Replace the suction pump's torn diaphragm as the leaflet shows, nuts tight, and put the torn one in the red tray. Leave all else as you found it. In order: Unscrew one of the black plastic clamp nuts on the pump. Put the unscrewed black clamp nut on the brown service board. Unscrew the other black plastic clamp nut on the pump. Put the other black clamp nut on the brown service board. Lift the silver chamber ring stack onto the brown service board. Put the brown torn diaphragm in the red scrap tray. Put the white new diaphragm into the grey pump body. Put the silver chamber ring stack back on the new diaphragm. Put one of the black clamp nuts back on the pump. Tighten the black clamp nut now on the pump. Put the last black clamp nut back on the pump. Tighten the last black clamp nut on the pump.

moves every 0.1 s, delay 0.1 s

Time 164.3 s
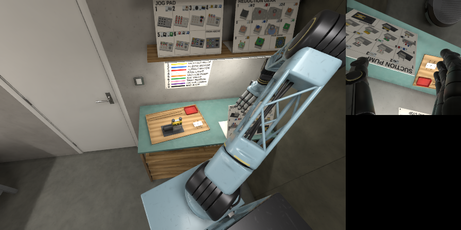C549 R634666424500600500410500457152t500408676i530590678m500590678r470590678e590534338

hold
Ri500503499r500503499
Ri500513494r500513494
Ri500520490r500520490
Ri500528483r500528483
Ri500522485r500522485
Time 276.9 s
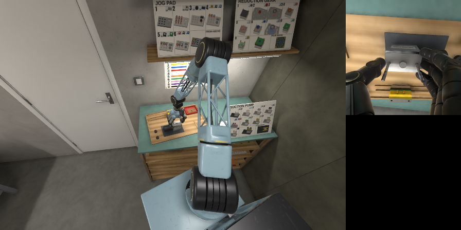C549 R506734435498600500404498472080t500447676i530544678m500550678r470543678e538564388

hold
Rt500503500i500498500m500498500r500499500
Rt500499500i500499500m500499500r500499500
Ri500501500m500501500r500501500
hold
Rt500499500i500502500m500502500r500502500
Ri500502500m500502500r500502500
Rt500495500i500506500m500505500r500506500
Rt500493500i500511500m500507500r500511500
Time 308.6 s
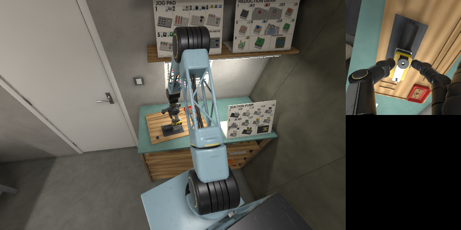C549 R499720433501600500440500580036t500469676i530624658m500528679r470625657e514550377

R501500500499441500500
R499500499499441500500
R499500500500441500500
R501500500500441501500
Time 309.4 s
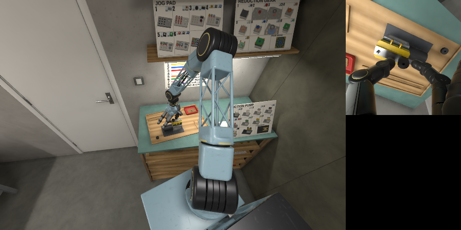C549 R499720433500600500426501433036t500469676i530624658m500528679r470625657e538554381

R501500500499447500500
R500500500499448500500
R499500500500449501500
R499501500500449501500
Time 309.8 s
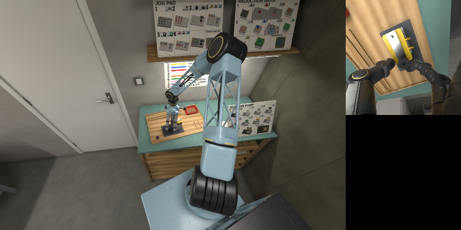C549 R499720433501600500492500400036t500469676i530624658m500528679r470625657e550559383

R500500500500450500500
R500500500500451500500
R500500500500452501500
R500500499500463501500
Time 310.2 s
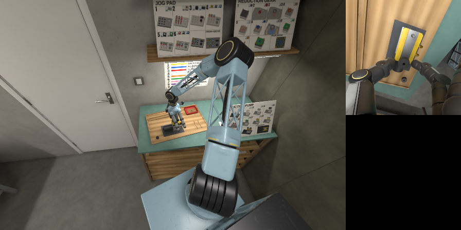C549 R499720433500600500558500419036t500469676i530624658m500528679r470625657e560565384

R500500500500481500500
hold
hold
hold
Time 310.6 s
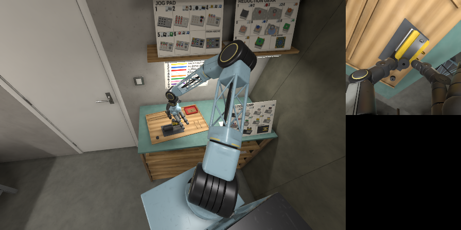C549 R499720433500600500577500436036t500469676i530624658m500528679r470625657e564567385

Rt500502500m500497500
R500500499500501500500t500506500m500494500
R500500499500502500500
Rt500506500m500494500
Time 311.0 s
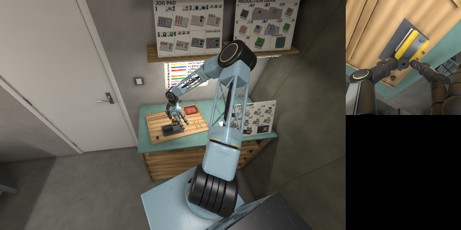C549 R499720433500600500576500435030t500472676i530624658m500525679r470625657e564567384

R500500500500502500500t500506500m500494500
R500500500500503500500t500506500m500494500
R500500500500505500500t500503499m500495498r500499501
R500500500500510500500t500506497i500498502m500488495r500494505e500500500
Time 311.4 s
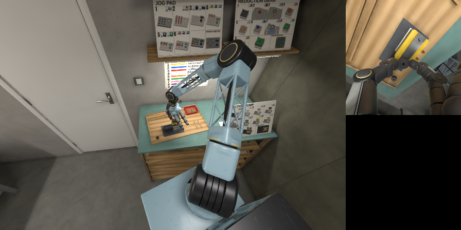C549 R499720433500600500574500433022t500476677i530624658m500522679r470625657e563567384

R500501500500524500500t500510495i500493506m500482492r500493506
R500500500500539500500t500510496i500490508r500492506
R500499500500548500500t500511496i500490508r500492506
R500499500500550500500i500492506m500483494r500492506
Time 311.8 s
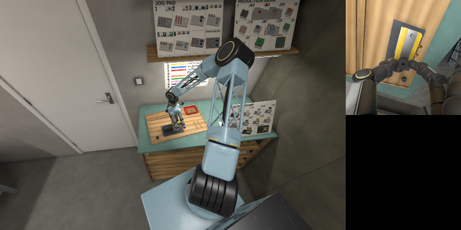C549 R499720432500600500542500409021t500477676i530616664m500520678r470617663e560565384

R500499501500550500500i500493505r500492505
R500500500500550500500i500496503r500492505
R500499500500551499500i500497502r500492505
R500499500500552499500r500492505
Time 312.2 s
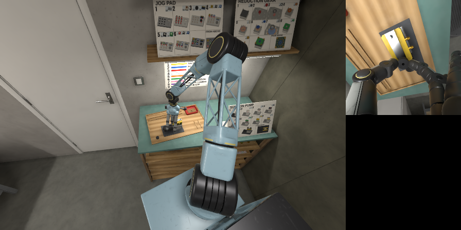C549 R499720433499600500473500404021t500477675i530609670m500520678r470607669e551559383

R500500500500553500500r500492505
R500499500500555500500i500499500r500492504
R500500500500556499500
R500500500500557499500i500498501
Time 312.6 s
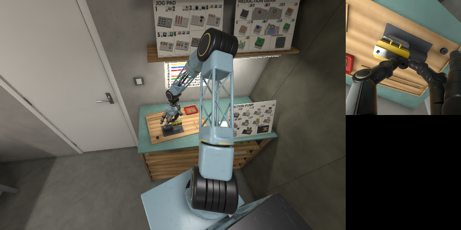C549 R499720433499600500414499449021t500477675i530607671m500521678r470598675e539555382

R500499500500558499500i500495503r500497501
R500500500500559500500
R500500500500559500500
R500499500500559499500
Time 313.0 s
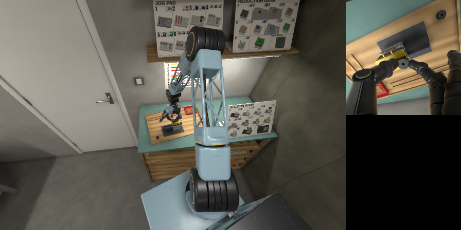C549 R499720433499600500404499528021t500477675i530603673m500520678r470594676e527552380

R500499500500559499500
R500500500500559499500
R500500499500559499500
R500500499500559499500
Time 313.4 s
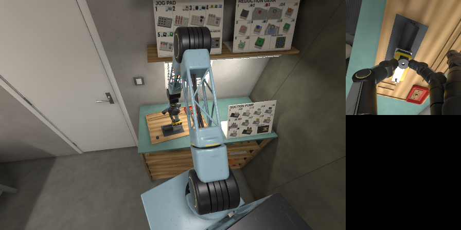C549 R499720433500600500456500590021t500477676i530602674m500520678r470594676e514550378

R500500500500559500500
R500500500500559500500
R500500500500559500500
R500500499500559499500
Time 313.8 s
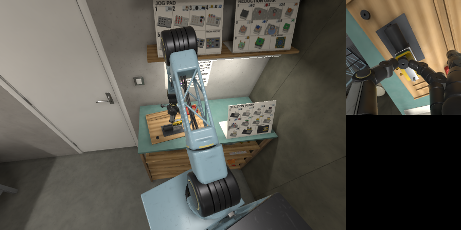C549 R499720433499600500537500593021t500477676i530602674m500520678r470594676e503551375

R500500499500559499500
R500500500500559499500
R500500500500559500500
R500500500500558500500
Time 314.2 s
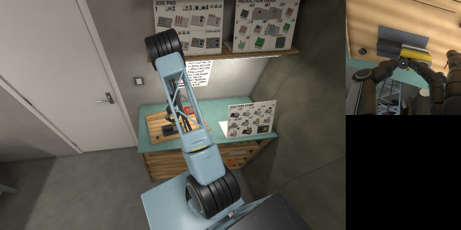C549 R499720433500600500594500535021t500477676i530602674m500520678r470594676e490553372

R500500500500557499500
R500500500500556499500
R500500500500555499500
R500500500500553500500
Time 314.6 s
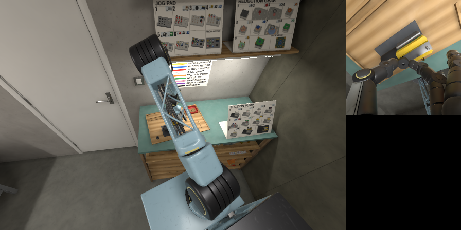C549 R499720433500600500590500456021t500477675i530602674m500520678r470594676e478557369

R500500500500552500500
R500500500501551499500
R500500500500551499500
R500500500500550499500
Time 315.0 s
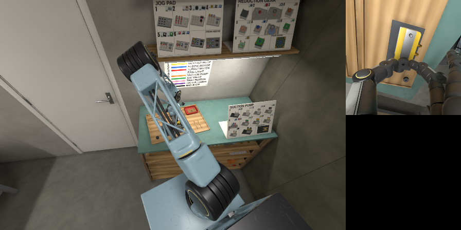C549 R499720432500600500538500407021t500477676i530602674m500520678r470594676e467562366

R500500500500537500500
R500500500501518500500
hold
R500499500500500500500
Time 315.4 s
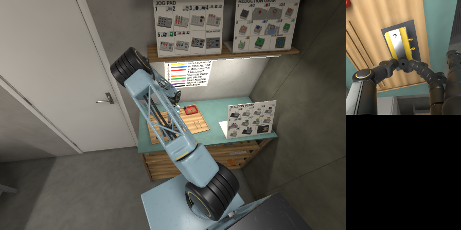C549 R499720433500600500496500400021t500477675i530602674m500520678r470594676e461566365

hold
hold
Rt500507498i500499500m500488496
R500499500500499500500t500502499m500496499
R500498500500497500500t500499500i500501500m500501500
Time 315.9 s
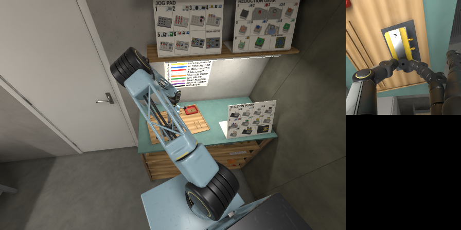C549 R499720432500600500496500400021t500477676i530601674m500521678r470594676e461566364

R500499500500493500500
R501499500500478500500t500499500
R501500500500462500500t500499500i500499500m500500499
R501500500500452500500t500496500m500503500
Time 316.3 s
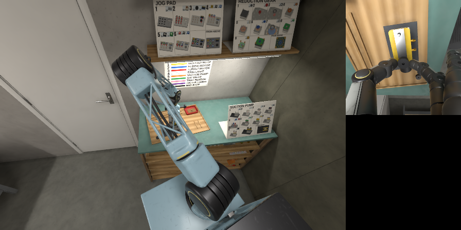C549 R499720433500600500510500400024t500475676i530603674m500523679r470594676e463565365

R500500500500449500500t500493500i500508494m500507500r500511494
R499500500500447500500t500493500i500514491m500506500r500517491
R499499500500446501500t500497500i500516489m500503500r500517491
R500499500500446501500t500501500i500514489r500515490
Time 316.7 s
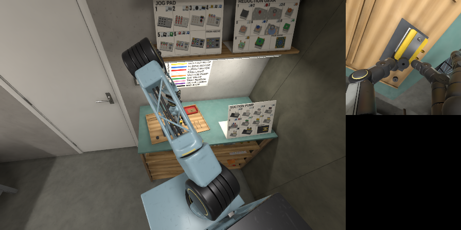C549 R499720433501600500578500437037t500469676i530611668m500529679r470606670e472559368

R501499500500445500500t500502500i500510492r500514490
R500500499500444500500t500501500i500507494r500511491
R500500499499442500500r500507494
R501500500499441500500r500502498
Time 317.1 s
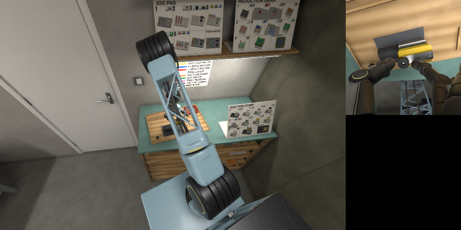C549 R499720432500600501599500511036t500470676i530623658m500529679r470622659e484554371

R501500501500441501500r500505496
R500500500500441501500r500505496
R500499500500441501500
R500499499499440500500
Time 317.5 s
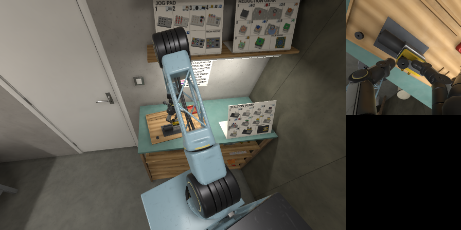C549 R499720433500600501558499581036t500470676i530624657m500529679r470624657e496551374

R500500500499441500500
R500500500500441500500
R500500500500441501500
R500500499499440501500
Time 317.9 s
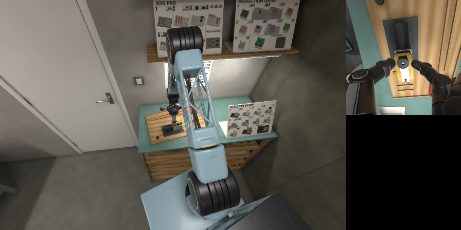C549 R499720433500600501478500598036t500470676i530624657m500529679r470623658e508550376

R501500500499441500500
R500500500500441500500
R500500500500441501500
R500500499500441501500
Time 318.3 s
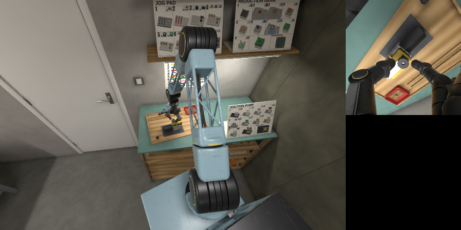C549 R499720433500600500413500549036t500470676i530624657m500529679r470623658e520550378

R501500500500441500500
R500500500500441500500
R500500500500442500500
R501500501500443500500
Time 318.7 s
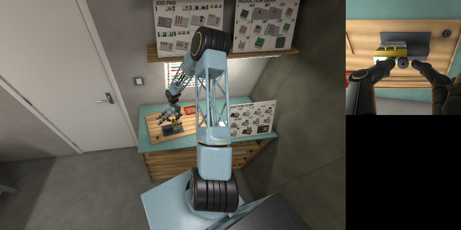C549 R499720433500600500405500467036t500470676i530624657m500529679r470623658e532553381

R500501500499444500500
R499500500499445500500
R500500500500447501500
R501500500500448501500
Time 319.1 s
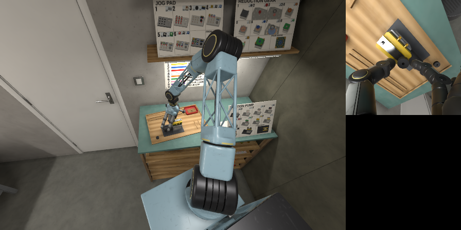C549 R499720433501600500457500410036t500470676i530624657m500529679r470623658e544557382

R501500500500449501500
R499501500500449500500
R499500500500450500500
R500500499500451500500
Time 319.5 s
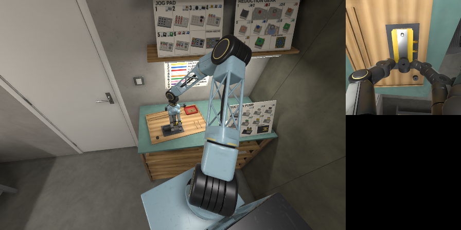C549 R499720433500600500519500402036t500470676i530624657m500529679r470623658e555562384

R500500500500452500500
R500500500500463500500
R499500500500481501500e512508501
hold
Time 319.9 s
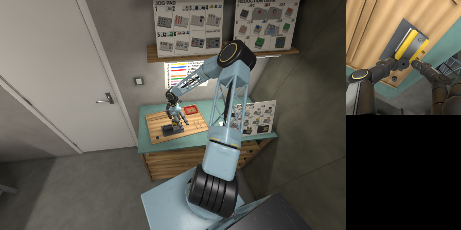C549 R499720433500600500576500435036t500470676i530624657m500529679r470623658e563567384

hold
hold
R500500500t500502500m500497500
R501500500500501500500t500505500m500494500
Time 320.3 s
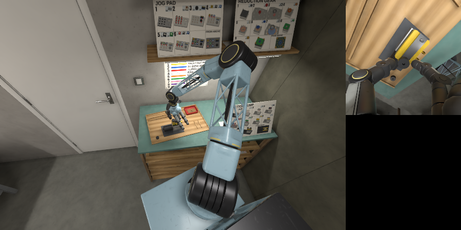C549 R499720433500600500577500436036t500470676i530624657m500529679r470623658e565568385

R501500500500502500500
Rt500505500m500494500
R499500500500502500500t500505500m500494500
R500500500500503500500t500505500m500499499
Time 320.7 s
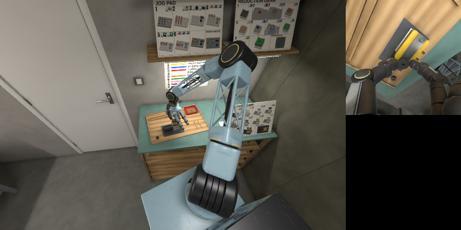C549 R499720433500600500576500434025t500475676i530624657m500523679r470623658e565568385

R500500500500505500500t500501500m500497499
R500500500500510500500t500504498i500498502m500491496r500499500
R500500499500524499500t500507497i500493506m500484495r500496503
R500500499500538499500t500510496i500493506m500482493r500492506
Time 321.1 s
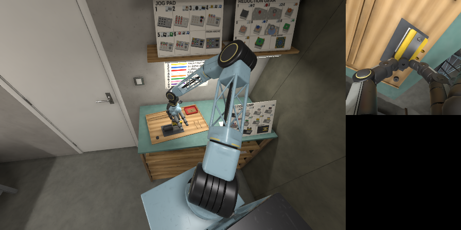C549 R499720433500600500568500426022t500476676i530623658m500522678r470621660e564567384

R499499500500546500500i500492506m500483494r500493505
R499499500500548500500i500492506r500495503
R500499500500549500500i500492506r500499501e478488497
R499499500500550500500i500492505r500501499
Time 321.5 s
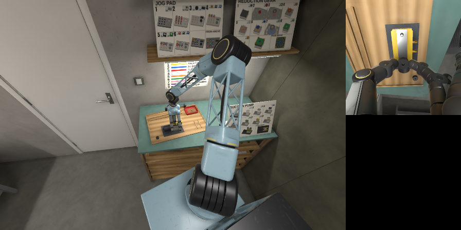C549 R499720433500600500519500402021t500477675i530615665m500520678r470607671e555562384

R499499500500551500500i500492505
R500499501500553499500i500492505r500501499
R500499501500553499500i500492505r500497502
R500499500500554500500i500492504r500495503
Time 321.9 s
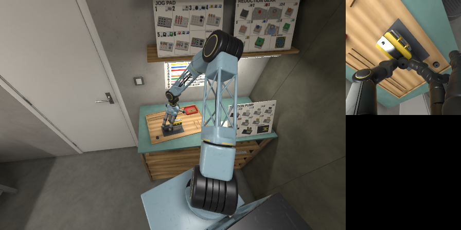C549 R499720433500600500441500419021t500477675i530604672m500520678r470608670e545557383

R500500500500555500500
R500500501500557499500
R500499501500558499500i500496501r500498501
R500499500500559499500
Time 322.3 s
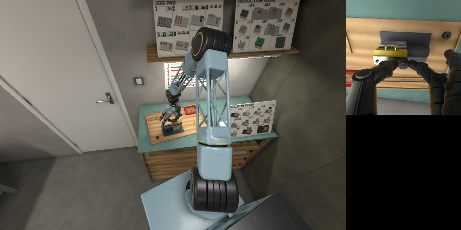C549 R499720433500600500401500484021t500477675i530597675m500520678r470603673e533553381

R501500500500559500500
R501500500500559500500m500484494r500498501
R501499500500559499500
R500500500500559499500
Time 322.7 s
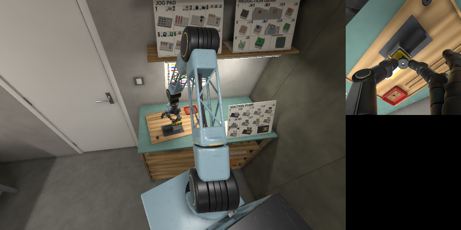C549 R499720433499600500416499554021t500476675i530594676m500520678r470602674e522551379

R500500500500559499500
R501499500500559499500r500498501
R501500500500559500500
R501500499500559500500
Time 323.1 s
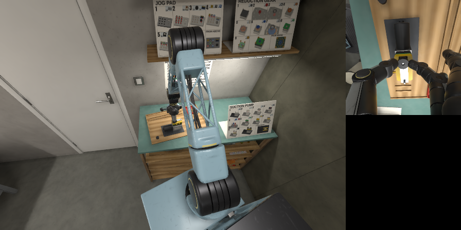C549 R499720433500600500494500600021t500476675i530594676m500520678r470600674e509550377

R501500499500559499500
R500500499500559499500
R500500499500559499500
R500499499500559500500
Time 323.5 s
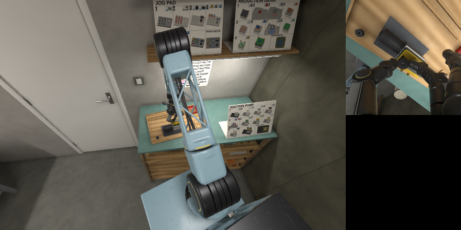C549 R499720433500600500570500572021t500476675i530594676m500520678r470599675e497551374

R500500499500559500500
R500500499500559499500
R500500499500557499500
R500500499500556499500
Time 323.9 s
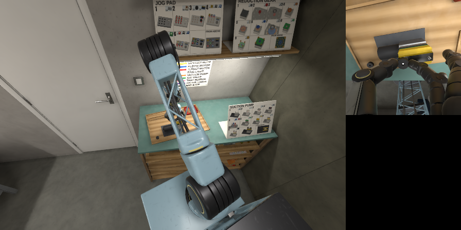C549 R499720433500600500600500496021t500476675i530594676m500520678r470599675e485554371

R500500500500555500500
R500500500500554499500
R500499500500552499500
R500500500500551499500
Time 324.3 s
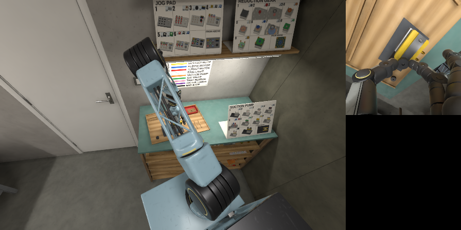C549 R499720433500600500569500428021t500476675i530594676m500520678r470599675e473559368

R500500500501551500500
R500500500501550500500
R499499500500539500500
R499500500500520499500
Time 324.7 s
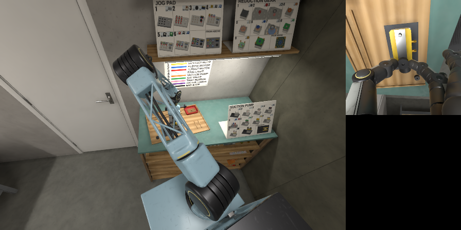C549 R499720432500600500514500401021t500476675i530594676m500520678r470599675e463564365

hold
R500499500500500500500
hold
hold
